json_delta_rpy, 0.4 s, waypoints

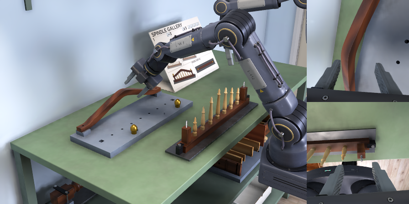R 420 -117 203, -29 1 -96, 3 -100 -2, 50. L 654 248 146, 66 2 -75, -74 -14 -66, 60. Base. Camera -262 1312 725, 56 -72 -42, -79 -61 -1

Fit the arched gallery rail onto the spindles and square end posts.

{"right": {"position": {"x": 3.9, "y": -9.5, "z": 1.9}, "rotation": {"roll": -0.9, "pitch": 3.1, "yaw": -1.3}}, "left": {"position": {"x": 27.0, "y": -0.3, "z": -0.5}, "rotation": {"roll": 4.7, "pitch": -0.6, "yaw": -6.1}}, "base": {"forward": -0.2, "left": -0.1, "turn_left": 0.0}}
